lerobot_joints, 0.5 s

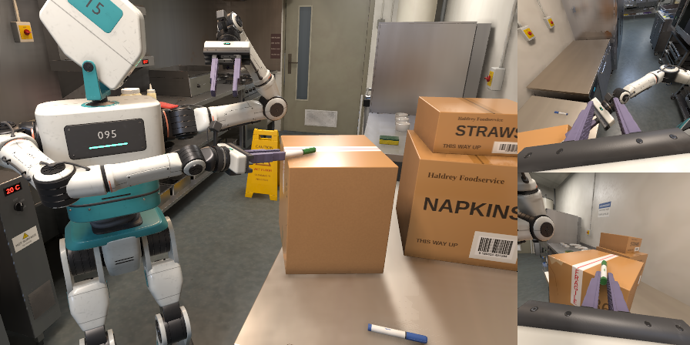R joints 82 -18 -85 71 -73 12 -27, 352 427 367, -6 99 -11, 100 6 0, 15. L joints 112 80 -29 121 -58 106 31, 292 293 549, 69 -37 -62, -47 -88 0, 46. Torso joints 350. Camera 1211 -69 695, -83 42 -36, 45 89 0
{"right_j1.pos": 82.0, "right_j2.pos": -17.8, "right_j3.pos": -85.0, "right_j4.pos": 70.8, "right_j5.pos": -72.6, "right_j6.pos": 12.1, "right_j7.pos": -27.1, "right_grip.pos": 12, "left_j1.pos": 111.6, "left_j2.pos": 80.1, "left_j3.pos": -29.4, "left_j4.pos": 120.7, "left_j5.pos": -58.2, "left_j6.pos": 106.2, "left_j7.pos": 31.3, "left_grip.pos": 36, "t1.pos": 350.4}

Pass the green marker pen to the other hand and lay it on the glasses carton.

{"right_j1.pos": 83.0, "right_j2.pos": -17.8, "right_j3.pos": -86.6, "right_j4.pos": 70.8, "right_j5.pos": -69.3, "right_j6.pos": 10.8, "right_j7.pos": -28.7, "right_grip.pos": 33, "left_j1.pos": 111.4, "left_j2.pos": 80.4, "left_j3.pos": -29.3, "left_j4.pos": 120.9, "left_j5.pos": -58.1, "left_j6.pos": 105.9, "left_j7.pos": 31.2, "left_grip.pos": 36, "t1.pos": 351.4}
